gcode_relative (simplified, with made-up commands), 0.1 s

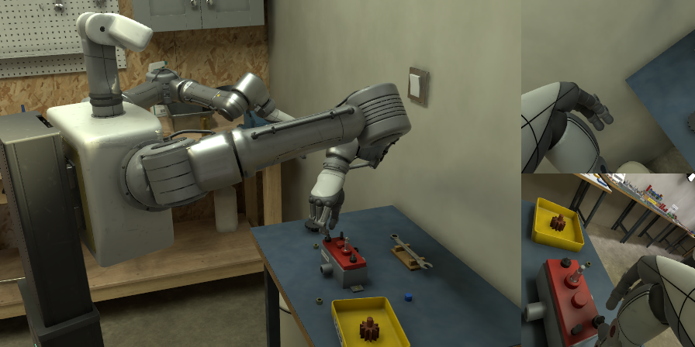R 502 -169 89, -6 -3 -100, -91 -41 7, 10, tips 17 32 122, 18 69 123, 7 47 72, -11 44 65. L 603 129 182, 0 0 -100, -95 31 0, 69, tips 12 -8 134, 25 -93 136, 7 -93 135, -11 -43 71. Base. Camera -232 -1016 692, 50 78 -37, 83 -55 -4

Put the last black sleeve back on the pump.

T1 G91 G1 X8.8 Y0.0 Z1.4 A0.0 B0.0 C-9.1 S10.7
T1 M100 (middle) -0.5 -0.3 2.3
T1 M100 (ring) 0.0 0.5 1.0
T2 G91 G1 X0.0 Y0.0 Z0.0 A0.0 B0.0 C0.0 S68.9
